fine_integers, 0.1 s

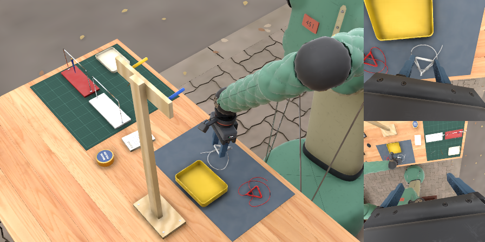R 509 -392 739, 0 0 -100, 0 -100 0, 110. L 544 -82 66, 14 -6 -99, -39 -92 0, 48. Camera 1364 694 1386, -45 -52 -72, -72 69 -5
50896,-39197,73912,-31403,19,39,11000,54400,-8206,6610,30387,-6246,2381,4770

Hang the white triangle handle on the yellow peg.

50857,-39225,73928,-31409,16,23,11000,54745,-8383,10454,29821,-6076,4826,3843
